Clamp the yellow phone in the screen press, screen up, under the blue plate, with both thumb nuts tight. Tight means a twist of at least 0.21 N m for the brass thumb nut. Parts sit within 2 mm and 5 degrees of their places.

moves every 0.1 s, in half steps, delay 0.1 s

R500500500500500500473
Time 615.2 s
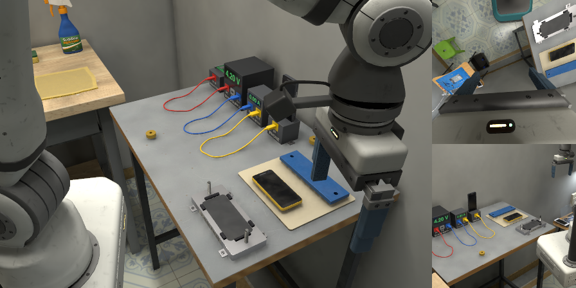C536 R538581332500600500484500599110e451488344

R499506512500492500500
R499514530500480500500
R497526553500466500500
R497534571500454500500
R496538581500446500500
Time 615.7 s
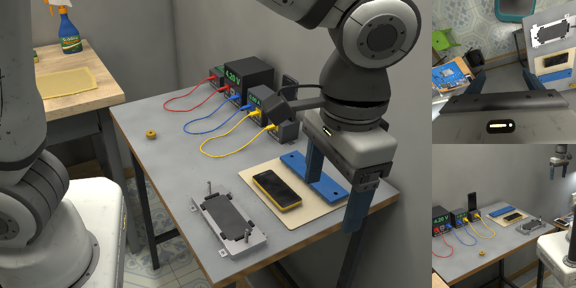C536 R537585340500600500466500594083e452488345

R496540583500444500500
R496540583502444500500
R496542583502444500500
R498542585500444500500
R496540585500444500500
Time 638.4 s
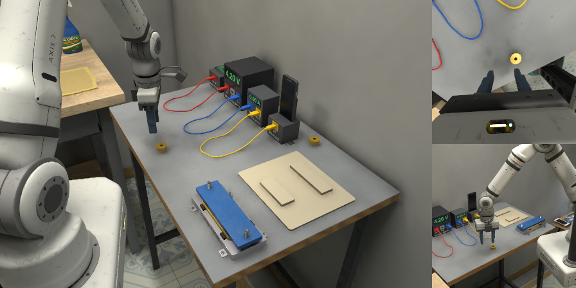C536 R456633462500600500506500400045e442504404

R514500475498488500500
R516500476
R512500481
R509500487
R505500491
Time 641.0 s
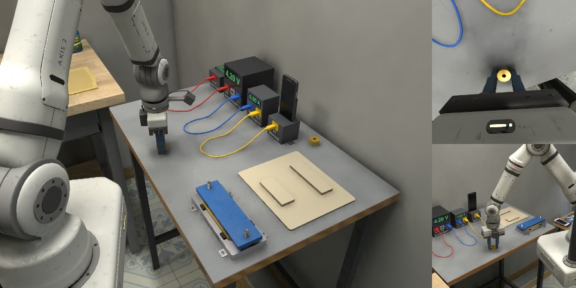C536 R460646455500600500514500401029e447508408

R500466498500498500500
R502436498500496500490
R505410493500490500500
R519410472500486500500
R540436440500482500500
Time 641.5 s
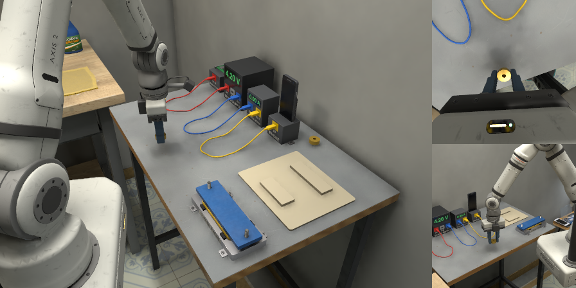C536 R461634454500600500518500402029e445501399

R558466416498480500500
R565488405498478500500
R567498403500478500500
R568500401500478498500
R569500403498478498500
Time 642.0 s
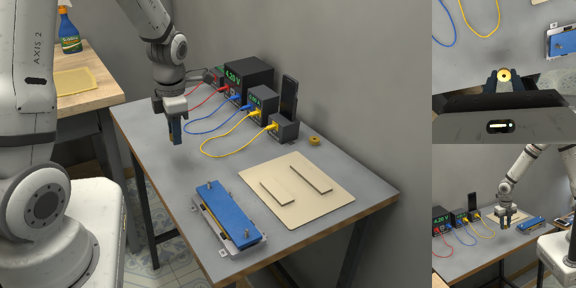C536 R477625431499600501537501407029e449492379

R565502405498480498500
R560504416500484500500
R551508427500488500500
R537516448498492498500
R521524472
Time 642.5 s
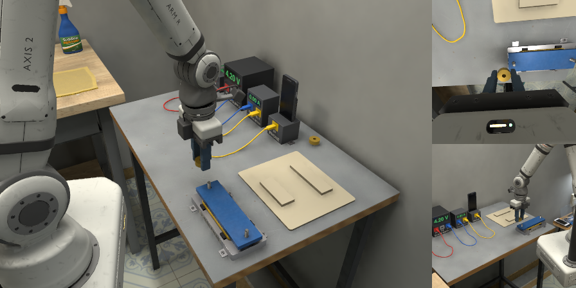C536 R492626410499600501550501413029e453491371

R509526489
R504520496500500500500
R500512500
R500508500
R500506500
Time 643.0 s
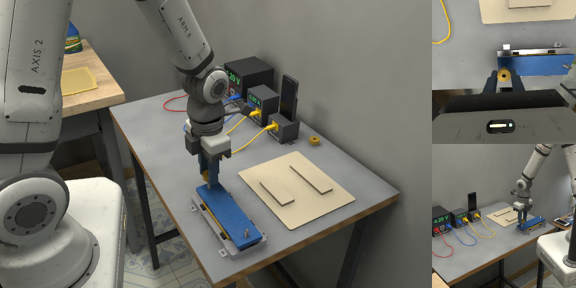C536 R494631406500600500552500414029e458493373

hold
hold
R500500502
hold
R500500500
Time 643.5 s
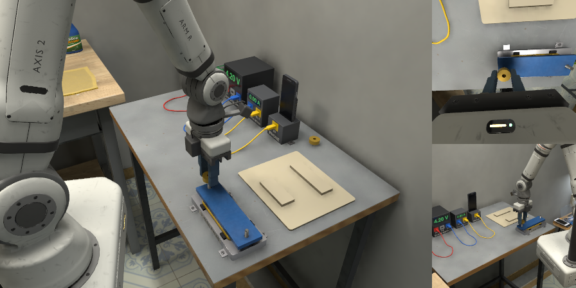C536 R495632406500600500551500414029e459493374

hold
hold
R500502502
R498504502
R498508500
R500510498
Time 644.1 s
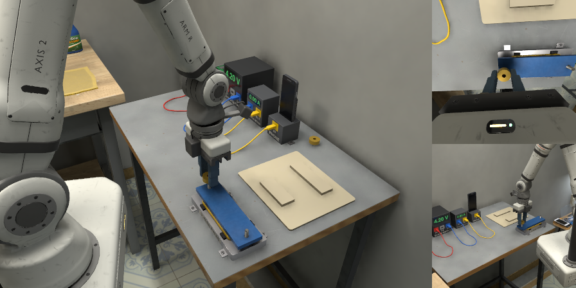C536 R494633406500600500551500414029e459494374

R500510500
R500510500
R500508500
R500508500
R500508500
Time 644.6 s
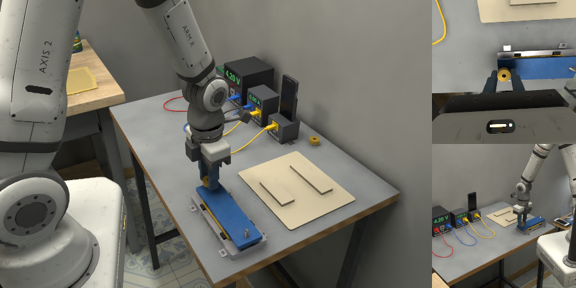C536 R494636406500600500551500414029e461495376

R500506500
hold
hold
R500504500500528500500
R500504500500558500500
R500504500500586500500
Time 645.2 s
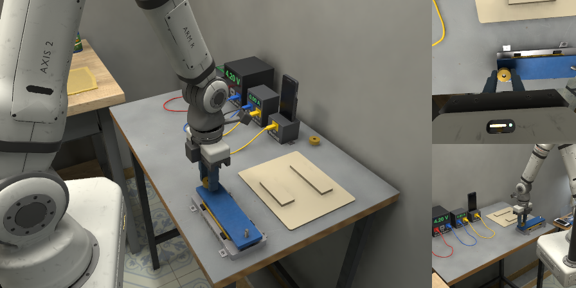C536 R494636406500600500539500408029e461495376

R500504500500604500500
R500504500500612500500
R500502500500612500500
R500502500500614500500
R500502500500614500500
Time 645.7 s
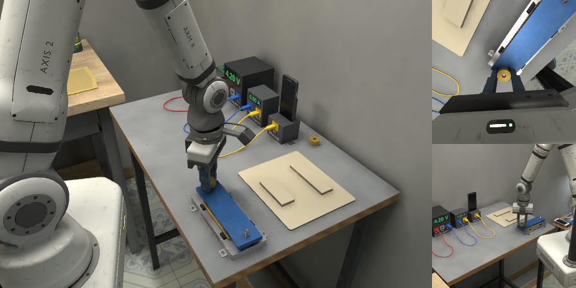C536 R494636406500600500457500409029e461495376

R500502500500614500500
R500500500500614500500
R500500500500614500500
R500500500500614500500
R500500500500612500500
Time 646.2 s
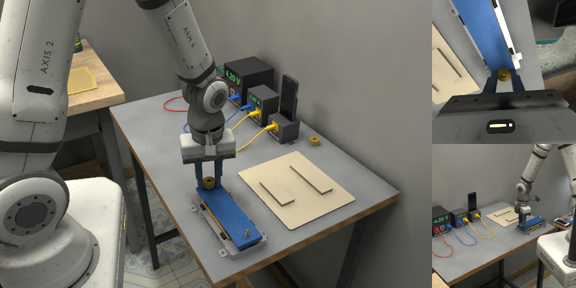C536 R494636406500600500400500491029e461495376

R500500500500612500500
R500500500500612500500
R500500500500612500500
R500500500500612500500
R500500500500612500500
